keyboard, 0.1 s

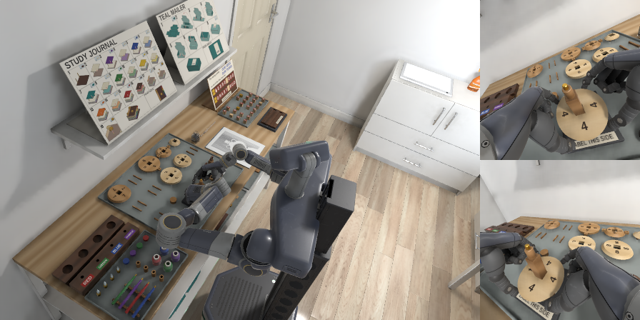R 17 1254 1052, -21 72 -66, -95 0 30, 54, tips 15 0 124, 15 94 125, 6 44 74, -9 40 66, -22 39 59. L -10 1252 970, 6 98 20, 96 0 -29, 54, tips 15 0 124, 15 -94 125, 6 -44 74, -10 -40 66, -21 -39 59. Base. Camera 1321, 11 70 70, 99 -15 0

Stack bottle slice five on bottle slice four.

R> r11 z4 L> r11 z4
